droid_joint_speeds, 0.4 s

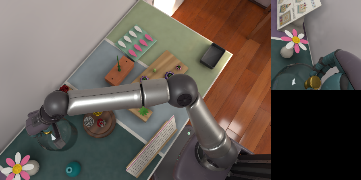R joints 5 46 58 61 -30 54 -12, 630 315 276, 0 0 -100, 61 79 0, 20, tips 16 28 124, 23 63 125, 6 63 125, -10 43 55, -22 42 51. Torso joints 674. Base. Camera 314 212 1076, 17 -25 -95, -82 -58 1

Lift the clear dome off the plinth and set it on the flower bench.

[-0.04, 0.17, -0.13, 0.20, -0.10, -0.35, 0.06, 0.95, 0.000, 0.000, 0.000, 0.000, 0.000, 0.000, 0.000, 0.000, 0.000, 0.000, 0.000, 0.000, 0.000, 0.000, 0.000, -0.002, 0.000, 0.000, 0.000]
